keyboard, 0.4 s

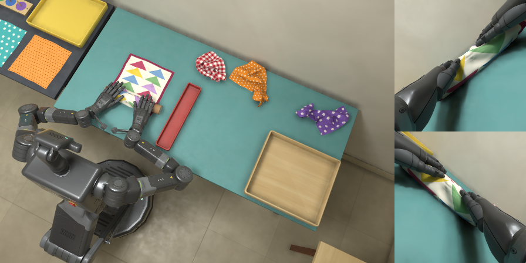R -281 1635 572, 8 90 42, 22 -43 88, 30, tips 56 104 75, 26 144 97, 4 153 102, -18 145 97, -40 123 85. L -426 1638 649, 32 85 41, -51 52 -68, 30, tips 55 -103 74, 27 -143 97, 4 -153 102, -18 -145 98, -40 -124 84. Base. Camera 1626, 1 96 28, 100 -1 0

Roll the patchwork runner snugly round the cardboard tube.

R> a2 r4 s5 k6 j2 x1 thumb -1 0 0
